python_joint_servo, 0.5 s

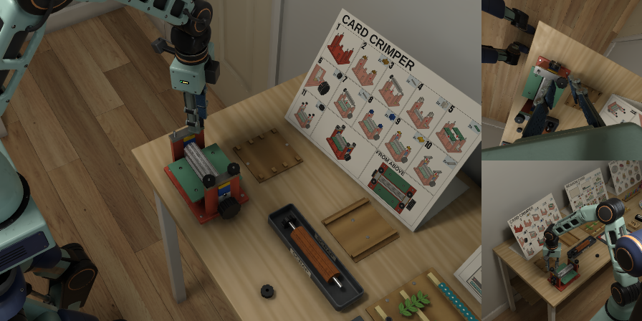R joints 23 29 30 112 -21 43 -110, 479 15 142, 1 0 -100, 78 63 1, 33. Torso joints 376. Base. Camera 63 -766 1104, 35 51 -78, 83 -56 1
arm.servo_j([0.399, 0.503, 0.527, 1.962, -0.358, 0.757, -1.916])
arm.gripper.move(0.033)
torso.move(0.376)
base.move(0.000, 0.000, 0.000)

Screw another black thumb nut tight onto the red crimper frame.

arm.servo_j([0.485, 0.534, 0.638, 1.958, -0.445, 0.783, -2.329])
arm.gripper.move(0.000)
